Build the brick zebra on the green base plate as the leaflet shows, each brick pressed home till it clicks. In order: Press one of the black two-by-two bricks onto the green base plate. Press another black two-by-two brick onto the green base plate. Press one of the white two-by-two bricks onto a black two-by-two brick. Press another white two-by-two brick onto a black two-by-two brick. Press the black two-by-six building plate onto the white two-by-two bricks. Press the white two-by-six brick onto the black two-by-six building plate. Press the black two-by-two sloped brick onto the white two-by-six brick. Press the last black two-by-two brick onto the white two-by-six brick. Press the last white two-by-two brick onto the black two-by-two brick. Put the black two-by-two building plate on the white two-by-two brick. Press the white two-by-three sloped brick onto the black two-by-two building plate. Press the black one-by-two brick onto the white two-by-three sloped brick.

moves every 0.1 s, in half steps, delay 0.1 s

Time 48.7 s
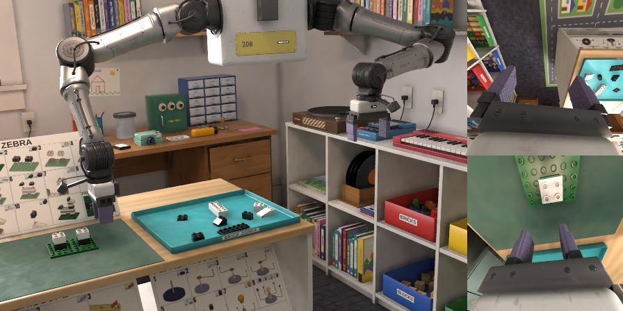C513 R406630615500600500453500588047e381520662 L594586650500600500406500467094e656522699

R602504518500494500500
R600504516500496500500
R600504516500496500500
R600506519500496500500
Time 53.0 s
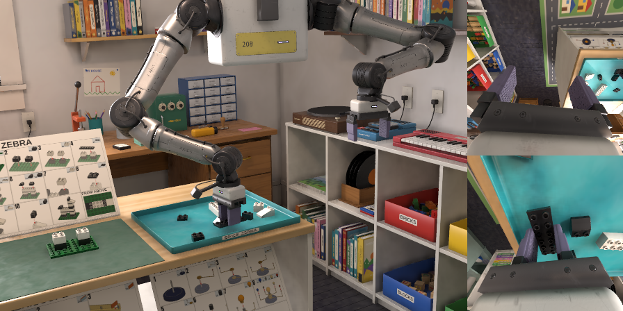C513 R489639630500600500440500580031e419565656 L594586650500600500406500467094e656522699

R404468482500506500500
R394480481
R393486479500504500500
R391490478500506500500
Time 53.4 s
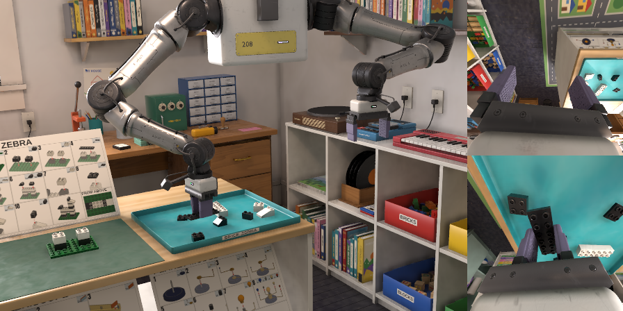C513 R468632626500600500443500582031e403552657 L594586650500600500406500467094e656522699

R391492478500506500500
R390494479501504501500
R391494478500504500500
R391494478500504500500
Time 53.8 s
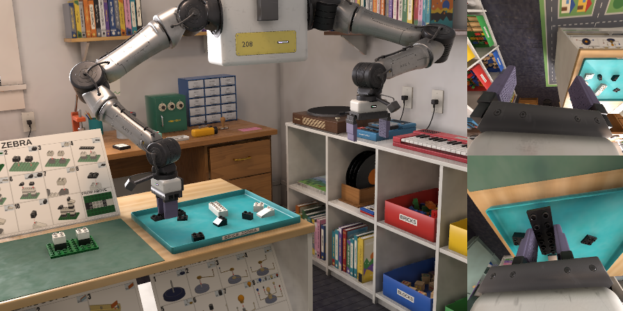C513 R444630621500600500446500584031e391538659 L594586650500600500406500467094e656522699

R390492479500506500500
R391492481500506500500
R391492481500504500500
R391494478500504500500
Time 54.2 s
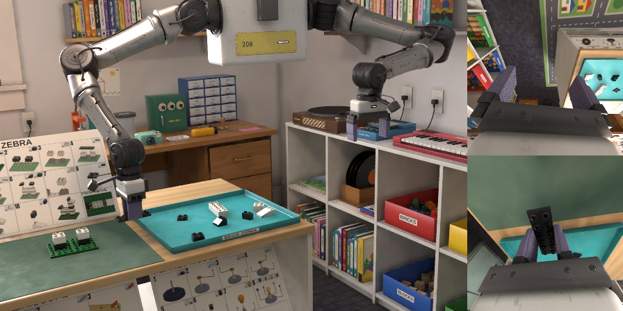C513 R420629617500600500449500586031e384526661 L594586650500600500406500467094e656522699

R391494478499504501500
R393496479499506501500
R393498479
R400506481501504501500
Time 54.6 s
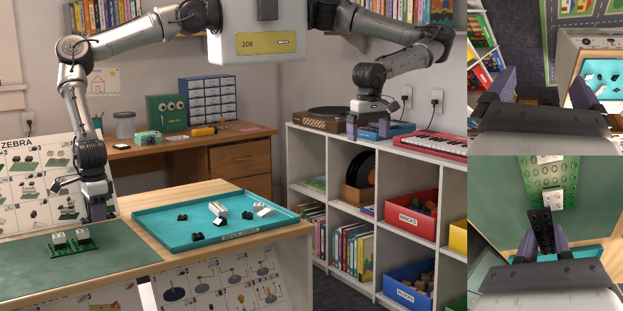C513 R394628611500600500453500588031e381518662 L594586650500600500406500467094e656522699

R417514484501506501500
R449522491
R477524497500502500500
R493520499
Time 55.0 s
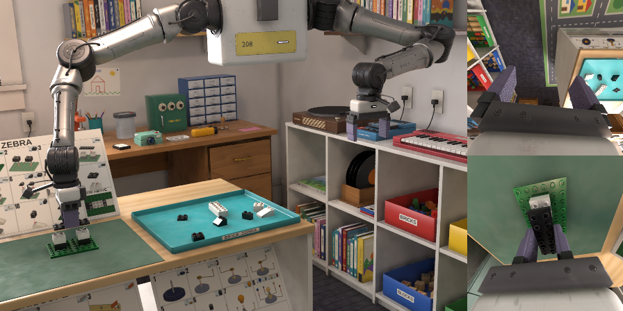C513 R381631609500600500455500589031e382522662 L594586650500600500406500467094e656522699

R499512499
hold
hold
hold
hold
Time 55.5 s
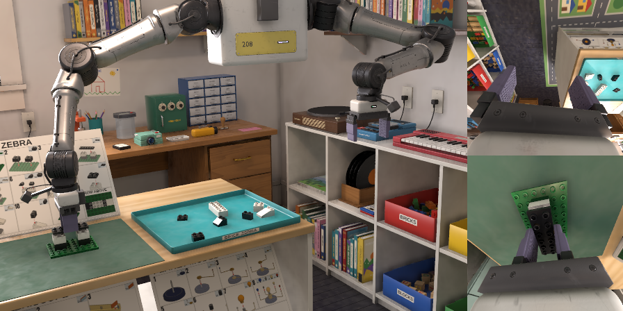C513 R381633609500600500455500590031e383525662 L594586650500600500406500467094e656522699

hold
R501504501
R501508501
R500508500
R499508499
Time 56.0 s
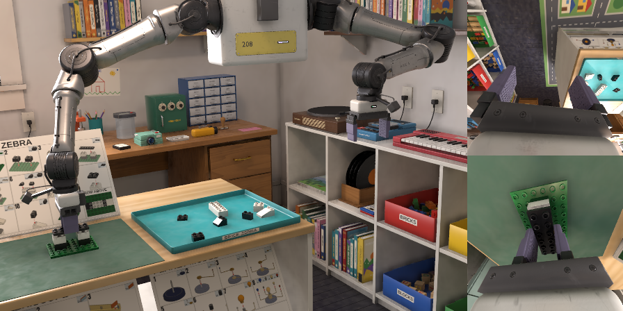C513 R381634609500600500455500590031e383526662 L594586650500600500406500467094e656522699

R501516501
R504522507
R504524507
hold
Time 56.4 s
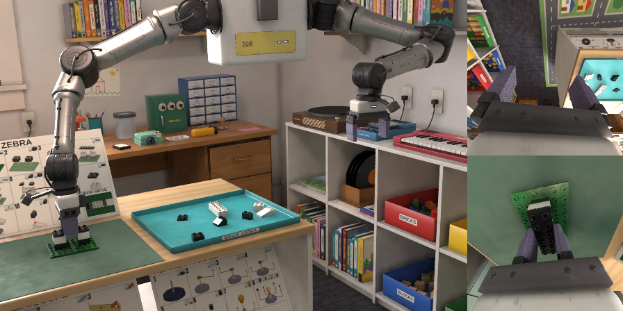C513 R381636609500600500455500590031e384527662 L593586650500600500406500467094e656522699

hold
R504510504
R501502501500500500515
R501500501
hold
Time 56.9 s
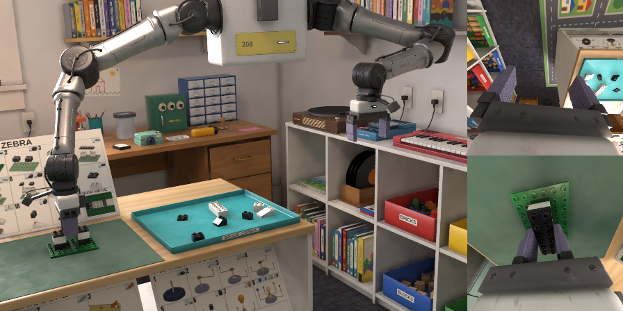C513 R381636609500600500456500590031e384527662 L594586650500600500406500467094e656522699

R500500500
hold
hold
hold
hold
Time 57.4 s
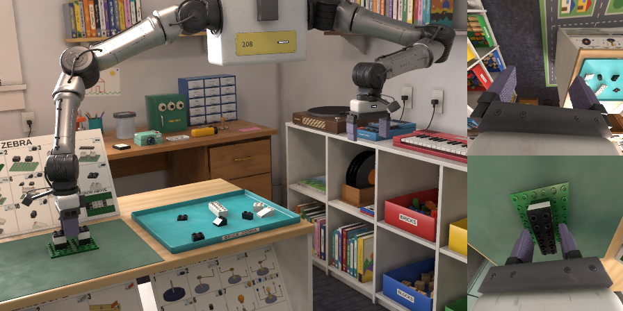C513 R381636609500600500456500590046e384527662 L594586650500600500406500467094e656522699

R500486500
R504472504500498500500
R525464517500488500500
R553466534500478500500
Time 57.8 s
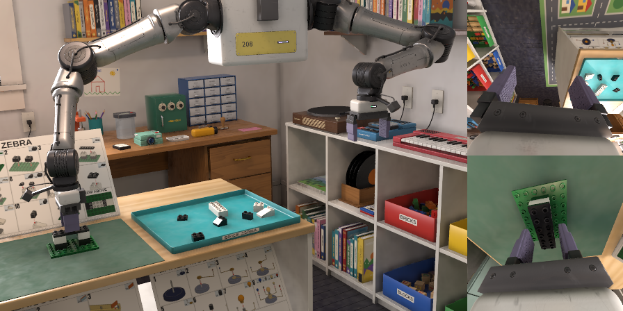C513 R382632610500600500454500589046e383524662 L594586650500600500406500467094e656522699

R577478547500468500500
R589490556501464499500
R594500559501462499500
R594504559500462500500
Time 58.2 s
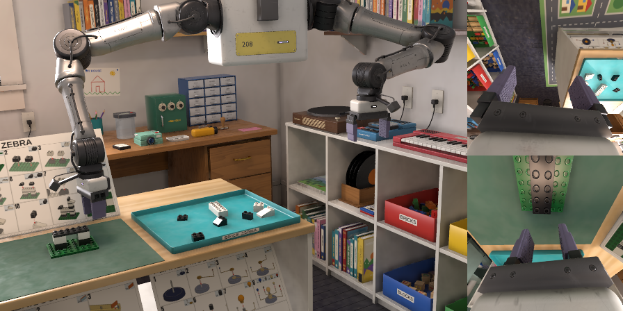C513 R399627620500600500434500575046e379515663 L594586650500600500406500467094e656522699

R596506560500462500500
R594506559501462499500
R594506559501462499500
R593506560500462500500
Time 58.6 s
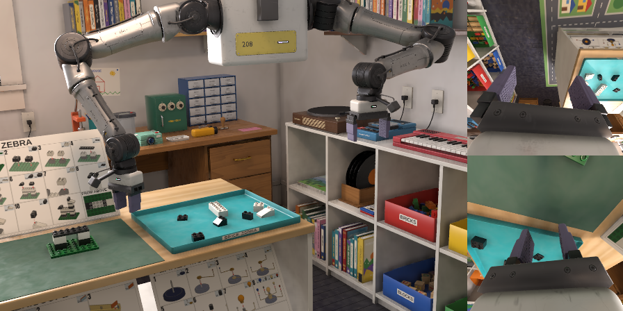C513 R419628633500600500415500553046e379517664 L594586650500600500406500467094e656522699

R593508560500462500500
R594508559500462500500
R593506557500462500500
R594506559501462499500
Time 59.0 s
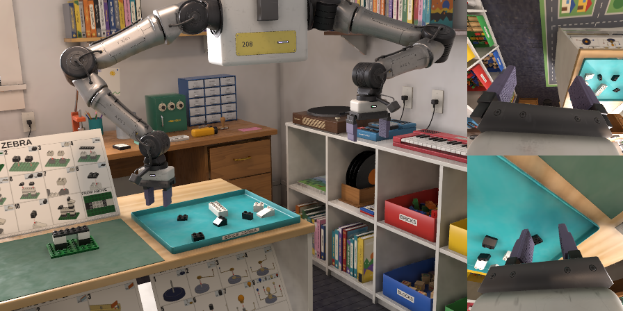C513 R440630646500600499403500526046e382527666 L594586650500600500406500467094e656522699

R594506559501462499500
R594506559500462500500
R594506559500462500500
R593508557500464500500
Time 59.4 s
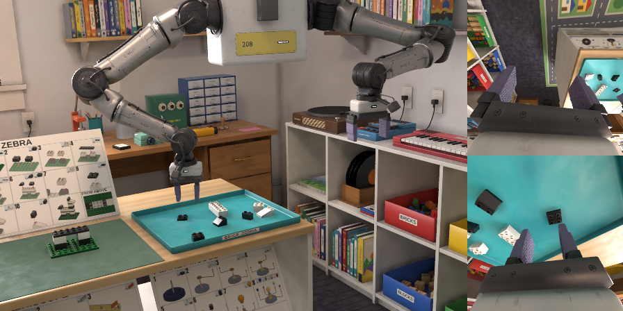C513 R460631659500600500400500497046e389542667 L594586650500600500406500467094e656522699

R584510552500464500500
R573512546500462500500
R549514530500468500500
R527516516500476500500
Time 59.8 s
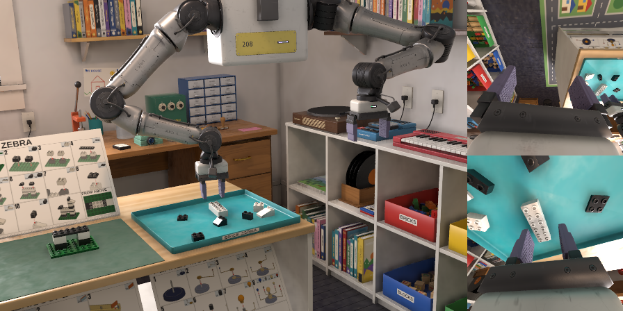C513 R479634670500600499406500467046e402558669 L594586650500600500406500467094e656522699

R508510506
R501504501500496500500
hold
R500500500
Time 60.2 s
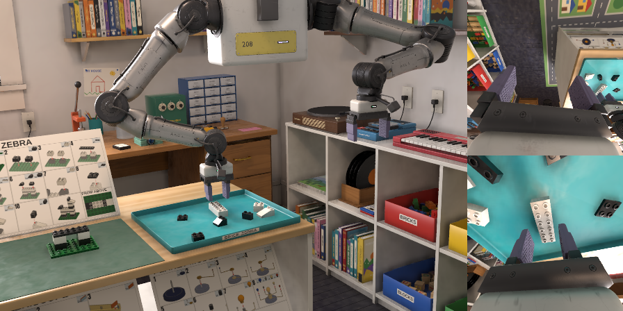C513 R480635671500600499408500461046e404560668 L594586650500600500406500467094e656522699

R500502500
R500510500
R500520500
R500530500
R500536500
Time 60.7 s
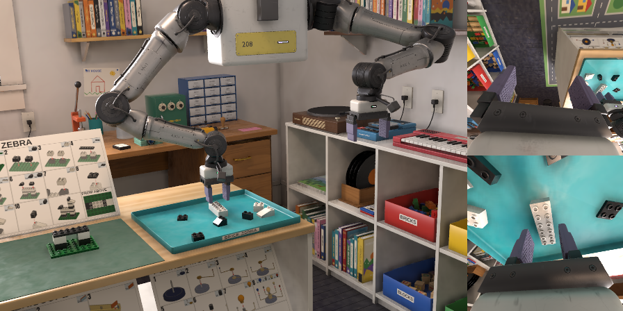C513 R480637671500600499408500462046e404560669 L594586650500600500406500467094e656522699

R500532500
R500524500
R500516500
R500508500
